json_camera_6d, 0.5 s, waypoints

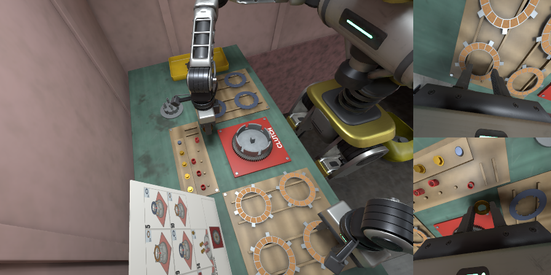R 3 -38 672, 9 54 84, -18 -82 55, 35. L 301 246 466, 10 54 84, -42 -74 53, 42. Base. Camera 599, -9 -54 -84
{"right": {"position": [0.003, -0.038, 0.672], "rotation": [-0.980, 0.199, -0.019, -0.177, -0.819, 0.545], "gripper": 0.035}, "left": {"position": [0.301, 0.246, 0.466], "rotation": [-0.903, 0.400, -0.156, -0.419, -0.740, 0.526], "gripper": 0.042}, "base": [0.000, 0.000, 0.000]}

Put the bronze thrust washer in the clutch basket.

{"right": {"position": [0.124, -0.027, 0.617], "rotation": [-0.979, 0.203, -0.017, -0.179, -0.818, 0.546], "gripper": 0.022}, "left": {"position": [0.302, 0.245, 0.466], "rotation": [-0.903, 0.400, -0.156, -0.419, -0.740, 0.526], "gripper": 0.042}, "base": [0.000, 0.000, 0.000]}
